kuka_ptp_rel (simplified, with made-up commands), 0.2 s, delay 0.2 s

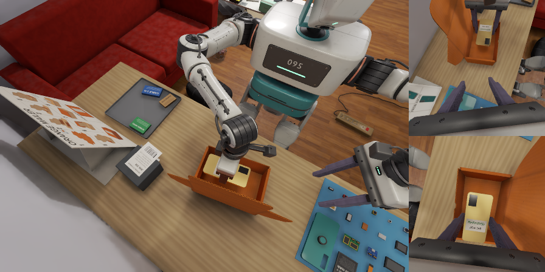R joints 105 9 -95 67 105 -94 -43, 524 -29 115, -1 -1 -100, 98 18 -1, 71. L joints 125 57 -102 100 118 -84 -18, 471 221 211, 18 -31 -93, -89 -46 -1, 69. Torso joints 205. Base. Camera 741 20 735, -40 -25 -88, -53 85 0

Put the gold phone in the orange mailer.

R: PTP_REL {A1 -0.03, A2 -0.28, A3 -0.03, A4 -0.30, A5 -0.02, A6 -0.03, A7 -0.02}
R: GRIP(61.5)
L: PTP_REL {A1 -0.06, A2 0.13, A3 -0.02, A4 -0.01, A5 0.00, A6 0.02, A7 -0.14}
